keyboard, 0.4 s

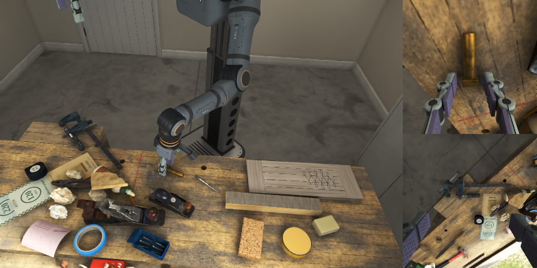R -365 331 792, 0 100 0, 65 0 -76, 106. L -100 765 583, -13 99 5, -40 0 -91, 38. Camera 790, 2 72 70, 100 -3 0

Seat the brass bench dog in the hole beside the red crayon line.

L> a5 r1 w3 k9 l21
